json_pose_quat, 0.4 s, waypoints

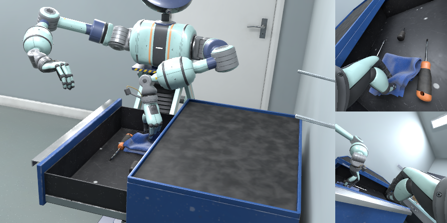R 574 -217 227, 30 64 -71, 31 64 70, 0, tips 15 41 124, 22 51 126, 4 50 125, -12 51 122. L 514 93 41, -17 -16 -97, -69 -68 23, 2, tips 15 -35 124, 16 -60 125, 6 -45 62, -10 -43 56. Camera 1979 574 779, -89 -25 -38, -29 96 6
{"right": {"position": [0.574, -0.217, 0.227], "rotation": [0.084, 0.206, 0.901, 0.372], "gripper": 0.000, "thumb": [0.015, 0.041, 0.124], "index": [0.022, 0.051, 0.126], "middle": [0.004, 0.050, 0.125], "ring": [-0.012, 0.051, 0.122]}, "left": {"position": [0.514, 0.093, 0.041], "rotation": [0.105, 0.916, -0.383, -0.048], "gripper": 0.002, "thumb": [0.015, -0.035, 0.124], "index": [0.016, -0.060, 0.125], "middle": [0.006, -0.045, 0.062], "ring": [-0.010, -0.043, 0.056]}}

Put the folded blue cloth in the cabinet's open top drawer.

{"right": {"rotation": [0.083, 0.207, 0.901, 0.372], "thumb": [0.015, 0.046, 0.122], "index": [0.020, 0.048, 0.124], "middle": [0.004, 0.050, 0.124], "ring": [-0.012, 0.052, 0.122]}, "left": {"position": [0.510, 0.088, 0.041], "rotation": [0.111, 0.916, -0.383, -0.048], "gripper": 0.040, "thumb": [0.015, -0.008, 0.124], "index": [0.016, -0.085, 0.125], "middle": [0.006, -0.043, 0.074], "ring": [-0.010, -0.040, 0.065]}}
